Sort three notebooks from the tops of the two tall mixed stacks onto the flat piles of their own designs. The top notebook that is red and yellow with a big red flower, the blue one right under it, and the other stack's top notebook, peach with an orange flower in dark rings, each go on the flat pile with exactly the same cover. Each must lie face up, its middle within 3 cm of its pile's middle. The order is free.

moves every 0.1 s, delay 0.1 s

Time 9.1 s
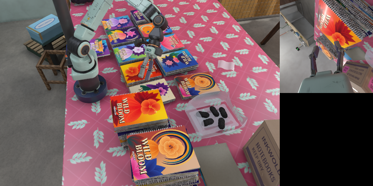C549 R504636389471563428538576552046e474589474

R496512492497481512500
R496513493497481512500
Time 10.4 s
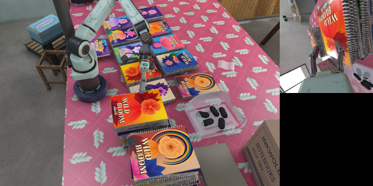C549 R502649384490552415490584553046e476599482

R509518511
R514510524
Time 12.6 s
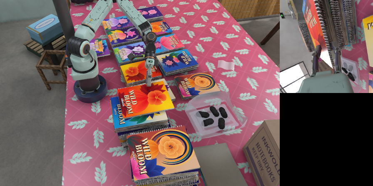C549 R509661402493552415488584553020e471605489

hold
hold
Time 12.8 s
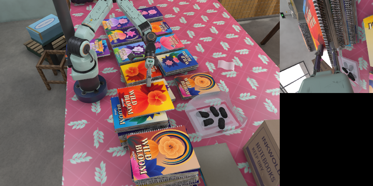C549 R508661402493551414488585552018e471605490

R500500500
R500493500502500501500
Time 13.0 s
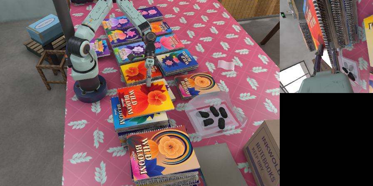C549 R508661402493551414488585552018e471605490

R501484499
R501474498
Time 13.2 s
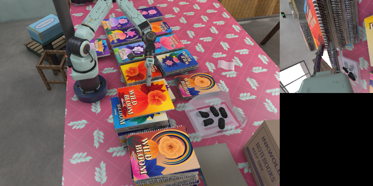C549 R508659402493551414488585552017e470605490

R501468495e492486496
R502465491
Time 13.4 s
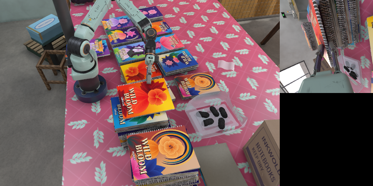C549 R509654402493551415488585552014e469602489

R502463488
R502459489
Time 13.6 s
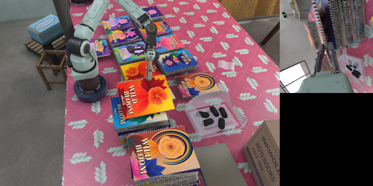C549 R509648400493552415488585552010e468600489

R502457491
R501468494
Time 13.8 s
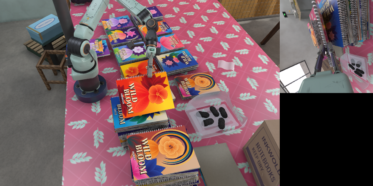C549 R509641398493552415488584553007e467598487

R500482497
hold
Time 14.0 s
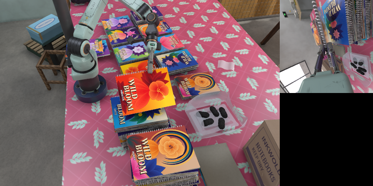C549 R510635397493553415488584553007e466595486

hold
hold
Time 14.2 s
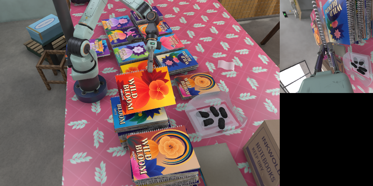C549 R510635397493553415488584553007e465594486

R504496513499500500500
R507493526499499500500
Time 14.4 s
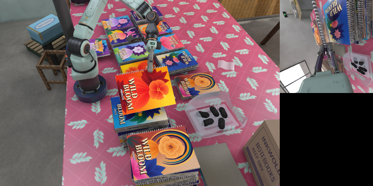C549 R510635397493553415488584553007e465594486

R509496542
R510503551500498500500
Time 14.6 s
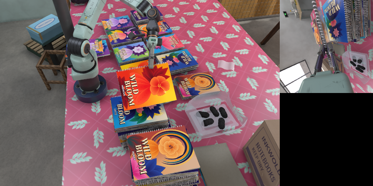C549 R511633405493552415487584553007e462595488

R509510557
R507514559499498500500
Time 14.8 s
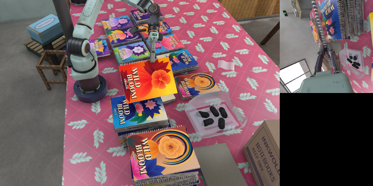C549 R513634414494552415487584553007e458596491

R504517559
R502518559500498500500
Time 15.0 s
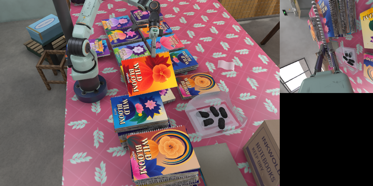C549 R514636422495552415486584552007e456597492

R500520558500498500500
R498522557
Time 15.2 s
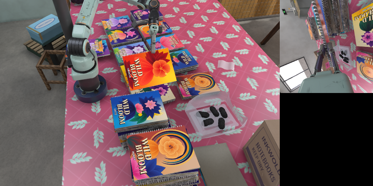C549 R514640433496552415486584552007e453598494

R495524556500498500500
R493525555
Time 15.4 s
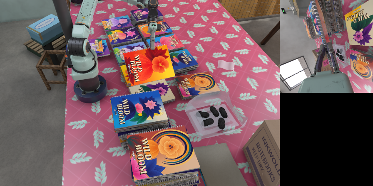C549 R513644443497552415485584552007e451599495

R492527555500498500500
R490529553
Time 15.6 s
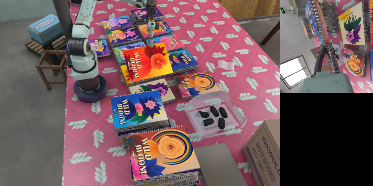C549 R512648453498552415485584552007e449600496

R488532551500499500500
R487535549500499500500
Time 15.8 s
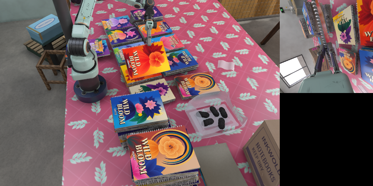C549 R510653462499552415485584551007e448602498

R487540545500498500500
R487543540
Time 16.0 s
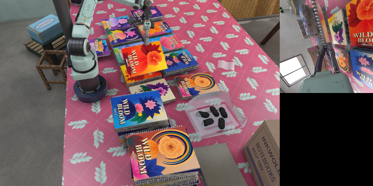C549 R508659471499552414484584551007e448604499

R490544529
R493542519
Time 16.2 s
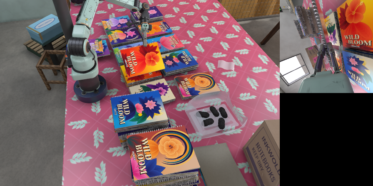C549 R506667477500552414484584551007e449607500

R496540510
R498538506
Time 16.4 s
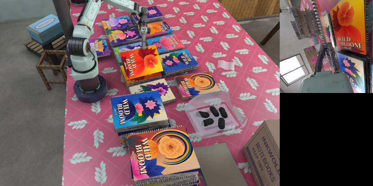C549 R504674480500552414484584551007e451611501

R498532505501500501500
R498526506502500501510
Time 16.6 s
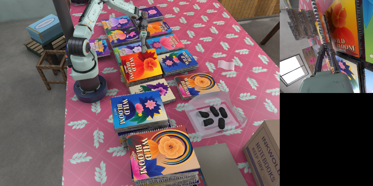C549 R504681481500552415484584551007e453615502

R497523508
R497524508503499501513
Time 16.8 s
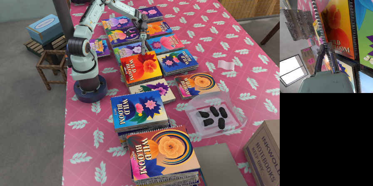C549 R504685483500552415483584551008e455617502

R498522505
R499516503503500501510
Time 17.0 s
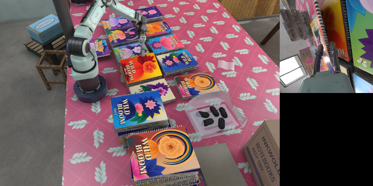C549 R503690484500553415483583552021e456620503

R500509501
hold
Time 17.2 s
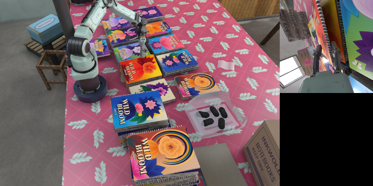C549 R503692484500554416482583554029e457621503

hold
R500500501
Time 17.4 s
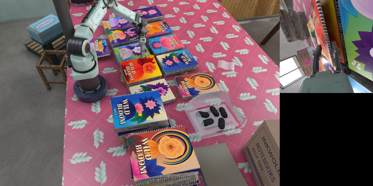C549 R503693484500555416482582554029e458621502

R497500509
R494499518500500500517
R492492523
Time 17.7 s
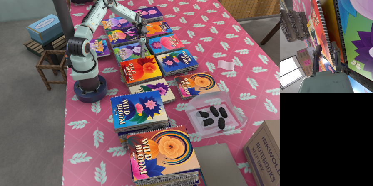C549 R503693486500555417482582554029e458622503

R493486521
R496487514
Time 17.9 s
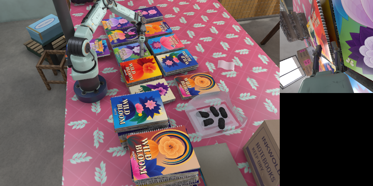C549 R501692489500555416482582554030e457622503

hold
R500498501
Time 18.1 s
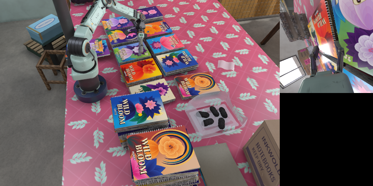C549 R500689492500555417482582554046e456622503

hold
hold
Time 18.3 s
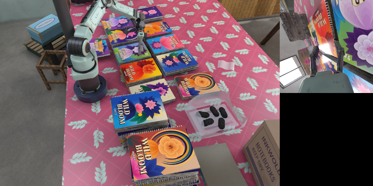C549 R500689493500555416482582554046e456622503

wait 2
R505485496501502501500
R511472489503504503500
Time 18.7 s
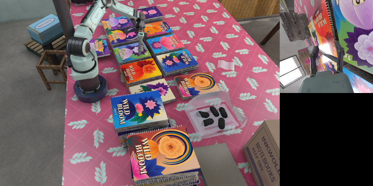C549 R501688492499555417482582554046e456621503

R522466477507508505500
R530471467510512507500
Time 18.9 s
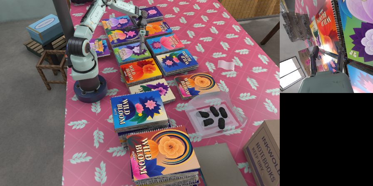C549 R504682489494558419482580558046e458616501

R535479460513515507500
R534486457515516507500
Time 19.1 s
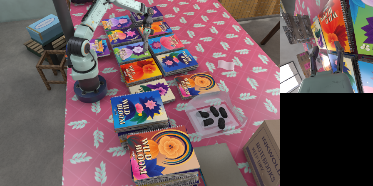C549 R509678484487562422483576563046e462613498

R531492456516516506500
R529495456516516504500
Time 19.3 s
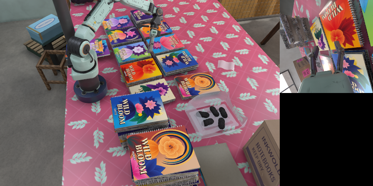C549 R515676477477568430487569571046e470608492

R527497456516516503500
R525497457516516501500
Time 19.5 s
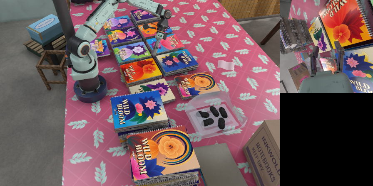C549 R520675469468574440493561579046e478605484

R523498457517516500500
R521498458517516498500
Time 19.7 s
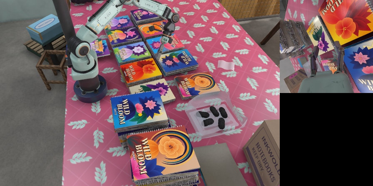C549 R525675459461580454503551586046e487601471

R519497457517516497500
R518496457516516496500
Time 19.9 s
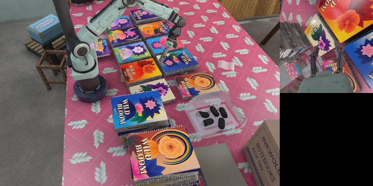C549 R528674454459584464509544590046e489600466

R516496457516516495500
R515495457516516494500
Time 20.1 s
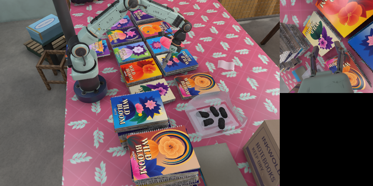C549 R532674444458588480522532592046e494597451

R514494456515517493500
R513492455514517492500
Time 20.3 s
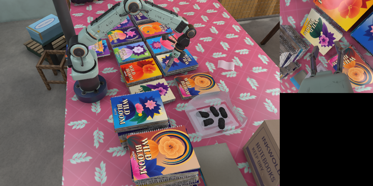C549 R534673439459591489530524592046e494596445

R512492455514516491500
R510491454514516490500
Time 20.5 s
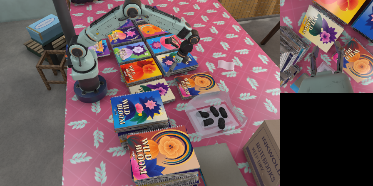C549 R536672431463593501540515590046e494595435

R508489453513516489500
R506488452512516488500
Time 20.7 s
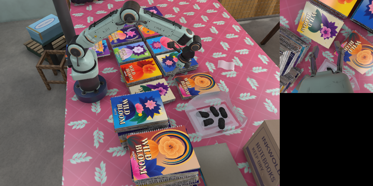C549 R538670423470594513549504587046e493594425

R505487451511516488500
R503486450511517488500
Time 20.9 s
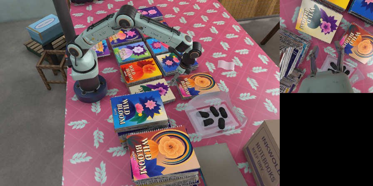C549 R539668414478595522558494581046e490593416

R501485449510517487500
R499483448509517486500
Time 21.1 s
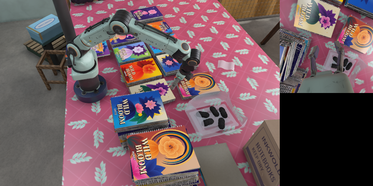C549 R540665405488594531565484574046e486593408

R496482447508516486500
R493481447508516485500
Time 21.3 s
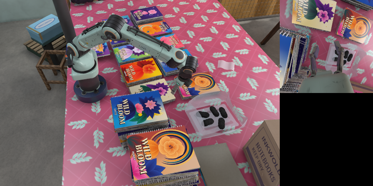C549 R540662396499593536571475566046e481593400

R489481446507516485500
R486480445507516485500
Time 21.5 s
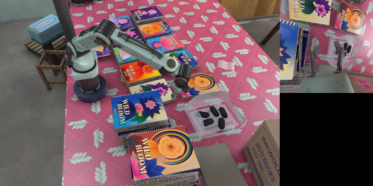C549 R538658384515590541574463555046e472593390

R483479445506517485500
R480478445505517484500
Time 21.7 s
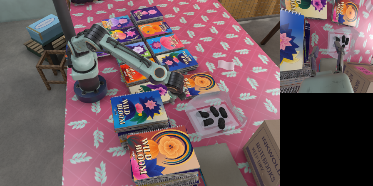C549 R535654374527586542576454546046e465593385

R476477445504517483500
R472476446503516483500
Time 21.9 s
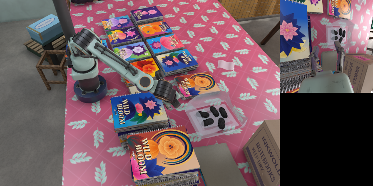C549 R532651367537583542575447539046e461594383

R468476447502516483500
R464477448501516484500
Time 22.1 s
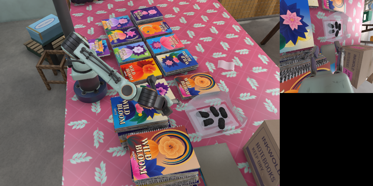C549 R526646355552576538572437529046e449594378

R460479450500516484500e457503492
R457481452500516484500
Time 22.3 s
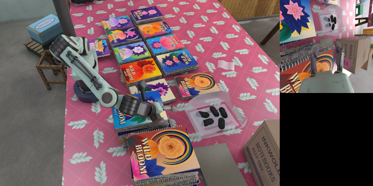C549 R521643348560572534569432523046e445595377

R453486455499516483500
R453492459498515484500
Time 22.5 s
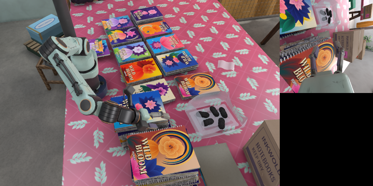C549 R511639338573564525562423515046e433596375

R462504470498512487500
R476512482498508492500
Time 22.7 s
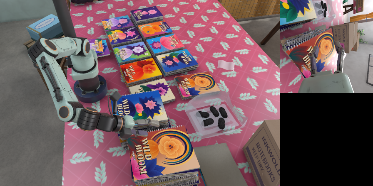C549 R505638332579559520558419512046e429596375

R489513492499504496500
hold
